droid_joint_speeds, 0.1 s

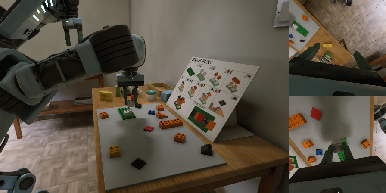R joints -13 121 55 109 109 -85 -9, 491 -334 95, -2 -1 -100, -80 61 1, 31. L joints 164 14 -84 75 -57 111 -111, 478 52 334, 0 0 -100, 0 100 0, 110. Torso joints 237. Base. Camera -32 -850 347, 73 61 -30, 64 -77 0

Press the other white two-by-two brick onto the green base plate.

[-0.57, 0.55, 0.37, -0.31, -0.03, 0.19, 0.12, 0.82, -0.03, 0.01, -0.01, 0.03, -0.01, -0.03, 0.00, 0.00, 0.013, 0.000, 0.000, 0.00]
